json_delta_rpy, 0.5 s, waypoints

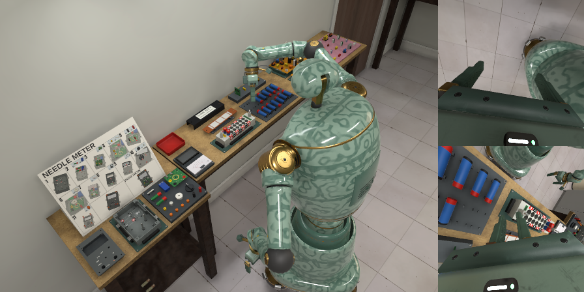R 549 -137 911, -33 32 -89, -64 62 46, 22. L 109 341 497, 0 0 -100, 1 -100 0, 110. Base. Camera -347 895 1983, 53 -46 -71, -71 -70 -7

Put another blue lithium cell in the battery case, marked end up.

{"right": {"position": {"x": -0.9, "y": -85.1, "z": -26.2}, "rotation": {"roll": -24.4, "pitch": 5.9, "yaw": -23.9}}, "left": {"position": {"x": 0.0, "y": -0.1, "z": 0.1}, "rotation": {"roll": 0.0, "pitch": -0.2, "yaw": -0.4}}}
